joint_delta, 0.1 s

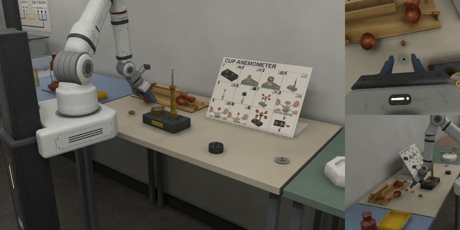R joints -30 41 132 -147 31 -7, 520 195 66, 60 3 -80, 6 -100 0, 48. Torso joints 606. Base. Camera -444 -1187 594, 58 74 -34, 78 -63 -2

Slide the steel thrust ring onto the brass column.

R506529487480513517500 B500500500
